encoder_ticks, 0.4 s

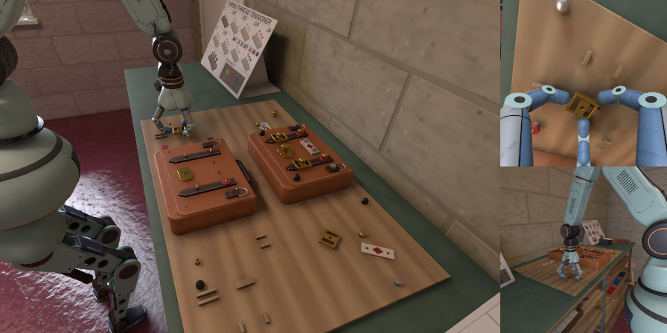R joints 21 24 126 7 22 -1, 347 -140 17, 1 0 -100, 90 -44 1, 46, tips 0 -31 133, 27 15 132, -27 16 133. Torso joints 279. Base. Camera 2 -853 503, 52 58 -63, 76 -65 3
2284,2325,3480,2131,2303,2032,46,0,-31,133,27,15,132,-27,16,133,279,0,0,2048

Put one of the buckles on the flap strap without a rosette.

2284,2325,3480,2131,2303,2032,33,0,-23,131,20,12,130,-20,11,131,279,0,0,2048
